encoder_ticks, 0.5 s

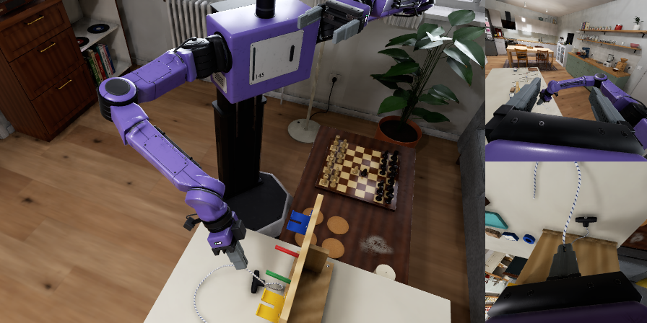R joints 105 72 61 94 -75 -51 -18, 603 -396 956, 50 15 -85, -72 62 -31, 2. L joints 123 52 94 126 122 17 -9, 369 -60 1376, 19 -98 -7, -98 -19 -4, 94. Torso joints 784. Camera 920 -577 1716, -59 34 -73, 49 87 1
3243,2867,2747,3118,1190,1466,1839,2,3446,2641,3113,3484,3441,2245,1947,94,784

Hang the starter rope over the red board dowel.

3338,2917,2794,3223,1288,1313,1558,0,3446,2642,3113,3484,3440,2245,1948,94,784
